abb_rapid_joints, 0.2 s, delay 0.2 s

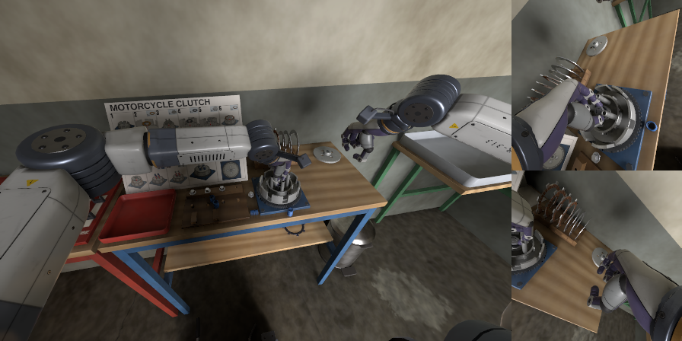R joints 121 80 -106 116 -101 71 -142, 510 -371 993, 0 0 -100, 100 0 0, 15, tips 17 26 106, 18 68 108, 6 43 74, -9 40 66, -21 39 59. L joints 97 4 -97 87 71 -57 48, 534 -167 903, 0 0 -100, -72 69 0, 5, tips 11 -32 125, 20 -60 126, 7 -44 69, -10 -41 61, -22 -41 56. Torso joints 587. Base. Camera 133 -15 1307, 75 -13 -65, -18 -98 0
T_ROB_R: MoveAbsJ [121.1,79.7,-105.9,115.7,-100.8,70.9,-142.2], vmax, fine, tool0;
T_ROB_R: g_MoveTo 15.0;
T_ROB_R: Set_thumb [16.7,25.7,106.1];
T_ROB_R: Set_index [17.6,68.2,108.3];
T_ROB_R: Set_middle [6.2,43.3,74.0];
T_ROB_R: Set_ring [-9.5,39.9,65.9];
T_ROB_R: Set_little [-20.9,39.0,59.3];
T_ROB_L: MoveAbsJ [97.3,4.0,-96.8,87.4,70.8,-56.9,48.3], vmax, fine, tool0;
T_ROB_L: g_MoveTo 4.9;
T_ROB_L: Set_thumb [11.2,-32.3,124.9];
T_ROB_L: Set_index [20.0,-59.9,126.0];
T_ROB_L: Set_middle [6.6,-44.5,69.3];
T_ROB_L: Set_ring [-10.0,-41.1,61.2];
T_ROB_L: Set_little [-21.8,-40.7,55.6];
Set_torso [587.2];
Set_base [0.0,0.0,0.0];

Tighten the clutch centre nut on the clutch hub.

T_ROB_R: Set_thumb [17.1,25.4,106.5];
T_ROB_R: Set_middle [6.2,43.3,74.1];
T_ROB_R: Set_ring [-9.5,39.9,65.4];
T_ROB_R: Set_little [-20.7,39.0,59.3];
T_ROB_L: MoveAbsJ [97.3,4.0,-96.9,87.4,70.8,-56.8,48.3], vmax, fine, tool0;
T_ROB_L: g_MoveTo 0.0;
T_ROB_L: Set_thumb [6.3,-42.8,123.4];
T_ROB_L: Set_index [24.8,-50.4,124.1];
T_ROB_L: Set_middle [6.6,-44.5,69.0];
T_ROB_L: Set_ring [-10.1,-41.5,60.9];
T_ROB_L: Set_little [-21.1,-40.8,54.8];
Set_base [0.1,0.0,0.0];
